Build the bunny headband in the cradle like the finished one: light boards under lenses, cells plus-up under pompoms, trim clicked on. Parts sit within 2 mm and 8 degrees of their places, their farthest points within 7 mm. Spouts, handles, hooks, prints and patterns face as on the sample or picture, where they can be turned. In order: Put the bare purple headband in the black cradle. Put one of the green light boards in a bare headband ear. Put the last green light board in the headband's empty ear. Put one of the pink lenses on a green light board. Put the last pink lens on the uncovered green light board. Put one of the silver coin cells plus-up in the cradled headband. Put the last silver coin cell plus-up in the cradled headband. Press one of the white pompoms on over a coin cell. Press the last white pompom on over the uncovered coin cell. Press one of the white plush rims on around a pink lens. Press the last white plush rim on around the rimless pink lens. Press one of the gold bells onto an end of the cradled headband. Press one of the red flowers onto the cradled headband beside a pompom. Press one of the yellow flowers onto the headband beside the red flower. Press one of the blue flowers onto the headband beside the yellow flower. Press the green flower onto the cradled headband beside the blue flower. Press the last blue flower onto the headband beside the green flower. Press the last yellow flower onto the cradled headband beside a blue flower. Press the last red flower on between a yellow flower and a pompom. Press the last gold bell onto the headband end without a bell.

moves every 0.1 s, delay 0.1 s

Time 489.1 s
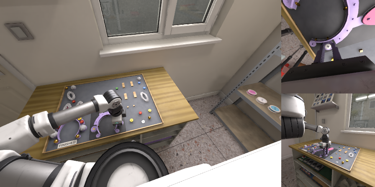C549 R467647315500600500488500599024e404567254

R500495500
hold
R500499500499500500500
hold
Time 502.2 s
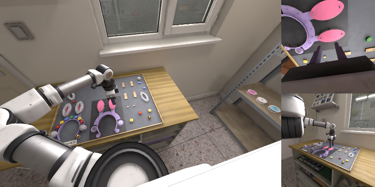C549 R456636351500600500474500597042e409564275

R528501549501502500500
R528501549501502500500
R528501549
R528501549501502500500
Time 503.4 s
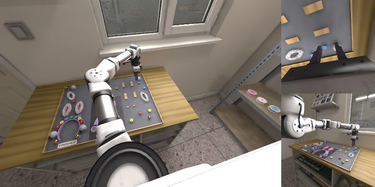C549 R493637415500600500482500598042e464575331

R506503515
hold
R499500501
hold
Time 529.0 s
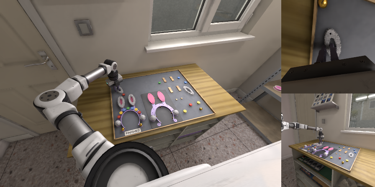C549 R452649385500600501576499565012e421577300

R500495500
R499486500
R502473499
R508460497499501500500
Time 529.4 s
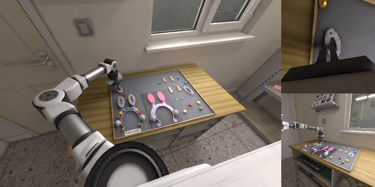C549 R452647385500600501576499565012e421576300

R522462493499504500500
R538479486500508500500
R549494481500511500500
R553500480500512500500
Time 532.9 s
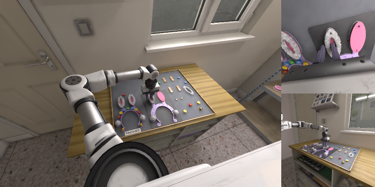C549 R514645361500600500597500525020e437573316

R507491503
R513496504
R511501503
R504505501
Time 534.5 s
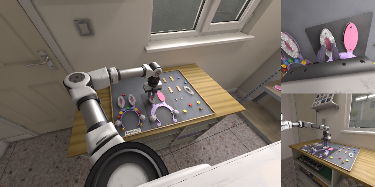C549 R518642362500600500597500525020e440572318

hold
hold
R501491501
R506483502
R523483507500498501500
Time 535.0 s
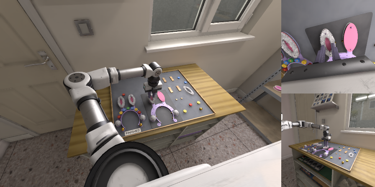C549 R519640362500600501597500525020e440570318

R541490511500496501500
R552496515500495500500
R554500515500495500500
R554501515500495500500
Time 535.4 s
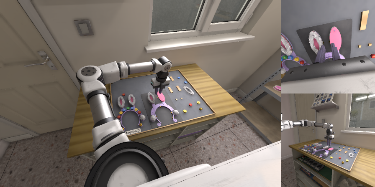C549 R533636366499600501596500529020e452569325

R554501515500495500500
R553501515500495500500
R553501515500495500500
R553501516501495500500
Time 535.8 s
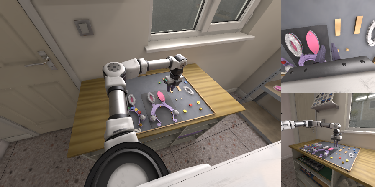C549 R555636372499600500593501536020e474570334

R554502516501495500500
R553506516501495500500
R551509515501495500500
R540512512501496500500
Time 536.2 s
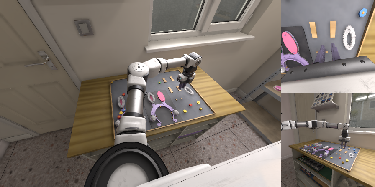C549 R581637379499600500590501544020e505574335

R528511508
R514508505500499500500
hold
hold
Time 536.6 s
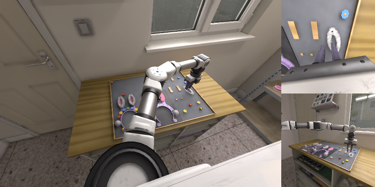C549 R591640382499600500589501546020e516577333

hold
R502510500501500499500
R503520500
R503523500
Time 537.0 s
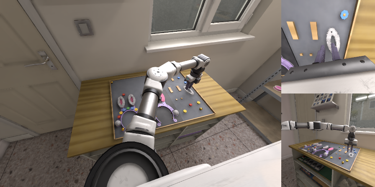C549 R592643382500600501589500546020e515579333

R501517500
R500508500
hold
R500500500
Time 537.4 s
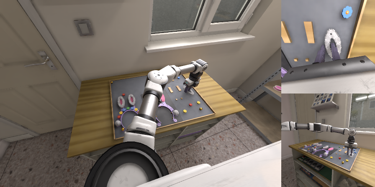C549 R592649382500600501589499546020e516581333

hold
R500500500500500500488
hold
hold
hold
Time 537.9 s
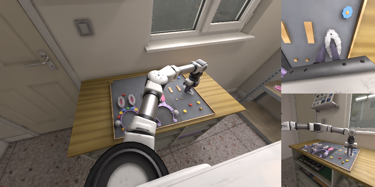C549 R592649382500600501589499546012e516581333

hold
hold
R500499500
R500492500
R500482500
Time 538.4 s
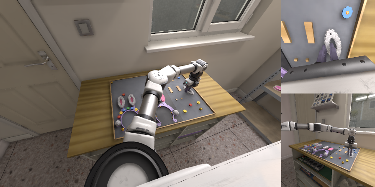C549 R592648382500600501589499546012e516581333

R496467499500501499500
R490459498
R474469493500503500500
R459486488500505500500
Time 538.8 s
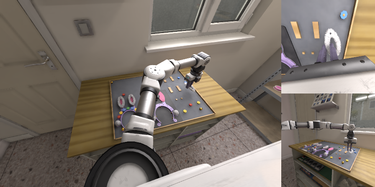C549 R587634381501600501590499544012e508573335

R450496486500505500500
R449499486499505500500
R449500485499506501500
R449500485499506501500
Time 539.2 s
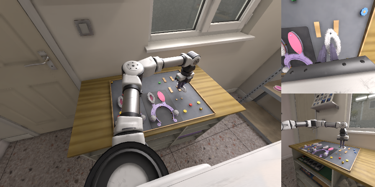C549 R569633376501600501592499538012e490571336

R449499485499506500500
R449500486499506500500
R450505486499506500500
R453510486500505501500
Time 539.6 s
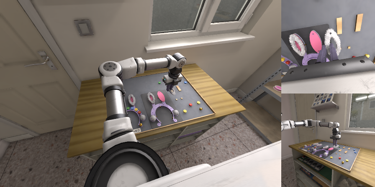C549 R545634369500600501596499529012e463569330

R462513488500504501500
R473512492499503500500
R487508496499502500500
R496504499
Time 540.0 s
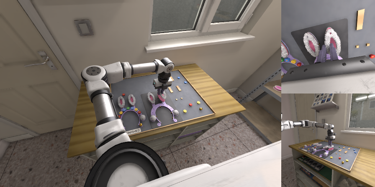C549 R533638366500600500597500525012e453570326

hold
hold
R500505501
R501510501
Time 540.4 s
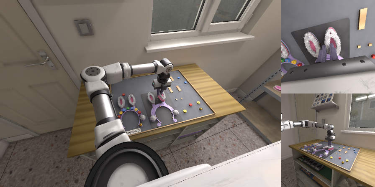C549 R533639366500600500597500525012e452570326

R501512500
R501509500
R500508500
R500507500
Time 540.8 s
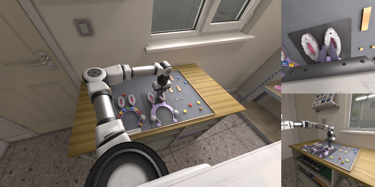C549 R533643366499600500597500525012e453572326

R500505500
hold
hold
hold
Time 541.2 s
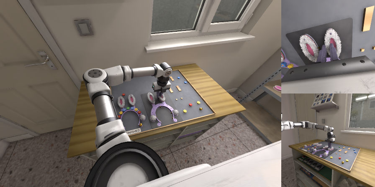C549 R533645366500600500597500525012e453573326

R500500500501500500510
R500500500501500500508
hold
hold
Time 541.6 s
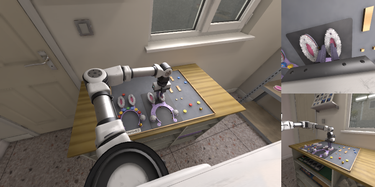C549 R533645366500600501597500525022e453573326

R500496500
R500491500
R504490501
R511494503
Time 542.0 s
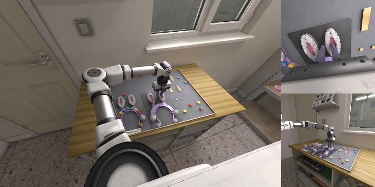C549 R533643366500600501597500525020e453572326

R513499503
R508503502
R502507500
R500510500
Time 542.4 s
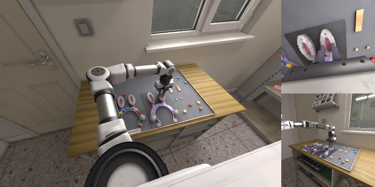C549 R537643367499600501597500525020e456572328

R500511500
R500513500
R500515499499500500500
hold
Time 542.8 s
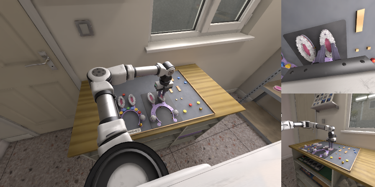C549 R537644368500600502597500525020e456573329

R500509499
R500500500
R500495500
R500494500
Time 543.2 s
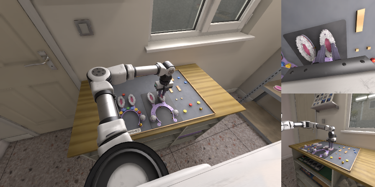C549 R537643367500600500597500525020e456573328

hold
hold
hold
R499492500500500500506
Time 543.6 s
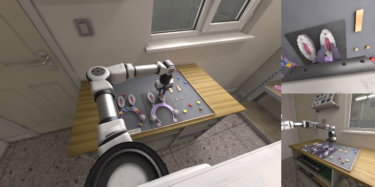C549 R537642367500600501597500525020e456572328

R494484502500498500500
R479483509500490500500
R462489516500483500500
R452495519500479500500
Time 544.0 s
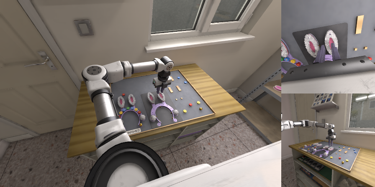C549 R531637369500600501594500533020e454569326

R450498520500477500500
R450500520500477500500
R450501520500477500500
R450501520500478500500
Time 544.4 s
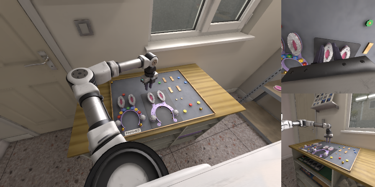C549 R511636378500600501579500561026e443568320

R450501520500478500500
R450501520501477500500
R450501520501477500500
R450501520500477500500
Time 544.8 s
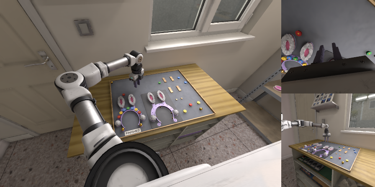C549 R490636386500600501555499584026e436569315

R450501520500478501500
R450501520500478501500
R450501520500477500500
R450501520500477500500
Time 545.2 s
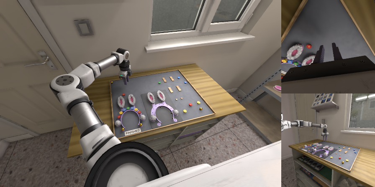C549 R469636395500600501525499597026e433570312

R450501520500478500500
R451501520500478500500
R452501519500478501500
R460501515500482501500
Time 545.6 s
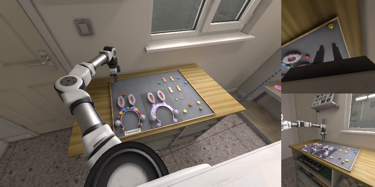C549 R446636405500600501489499599026e435573314

R471501511501487501500
R485501506501493500500
hold
hold
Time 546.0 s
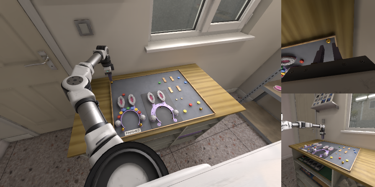C549 R438636408500600502476499597026e437574316

R500500500500500501500
R500501500
R501507500500499500500
R501513500500497500500
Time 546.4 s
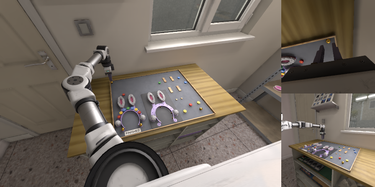C549 R438636408500600502476498597026e437574316

R501516500500496500500
R501516500500497500500
R501516500
R500515500
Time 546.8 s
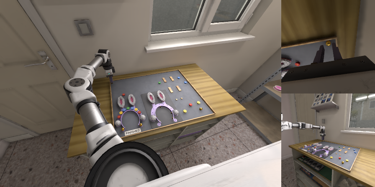C549 R439643408500600501472499596026e437577317

R500511500
R500507500
R500504500
hold
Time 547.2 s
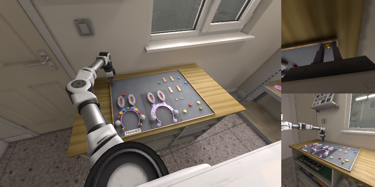C549 R439647408500600502472498596026e438579317

hold
hold
R500499500500500500474
hold
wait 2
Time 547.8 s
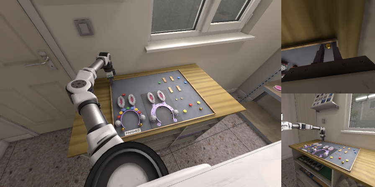C549 R439647408500600502472498596020e438579317

hold
hold
R500496500
R500487500
R504476497
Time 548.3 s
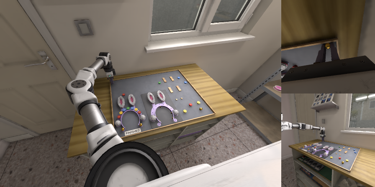C549 R439647408500600502472498596016e438579317

R511466492500502500500
R522469484500506500500
R533483475500509500500
R541496469500511500500
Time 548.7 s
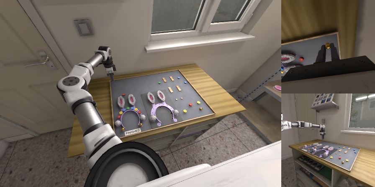C549 R443635405499600502475498597016e434572313

R544499467499511499500
R545499467499511499500
R544499467499511500500
R544499467500512500500e493496491
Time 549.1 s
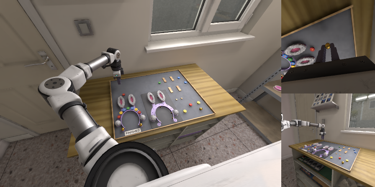C549 R463634389499600501493499600016e427567305

R544500467500512499500e495499494
R544500467499511499500
R544499467499511500500
R544499467499511500500
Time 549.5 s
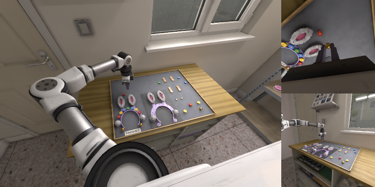C549 R478634377499600501507499600016e425566304

R544500467500511499500
R544500468500511499500
R543499468500511500500
R543499467499512500500
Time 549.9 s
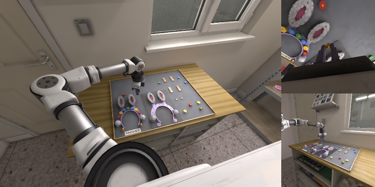C549 R497634363500600501523499597016e427564305

R544500467499512500500
R544500467499511500500
R543500467500511500500
R543499467500511499500
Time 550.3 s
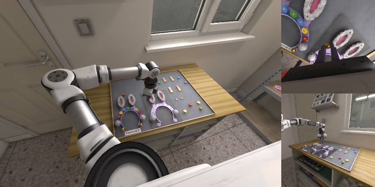C549 R515634349499600500539500592016e433562311

R543499467499511499500
R543500467499511500500
R543500467499511500500
R543502467500511500500
